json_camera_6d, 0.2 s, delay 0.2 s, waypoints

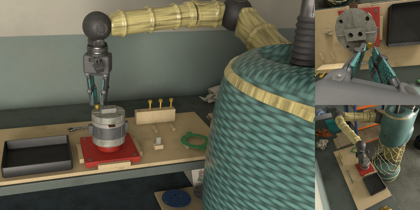R -189 -22 1227, -4 92 39, -99 -8 7, 19. Base. Camera 642, 3 -92 -38
{"arm": {"position": [-0.189, -0.022, 1.227], "rotation": [-0.098, 0.386, -0.917, -0.994, -0.078, 0.074], "gripper": 0.019}, "base": [0.000, 0.000, 0.000]}

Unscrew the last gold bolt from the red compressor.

{"arm": {"position": [-0.197, -0.022, 1.225], "rotation": [0.278, 0.384, -0.881, -0.960, 0.074, -0.270], "gripper": 0.007}, "base": [0.000, 0.000, 0.000]}
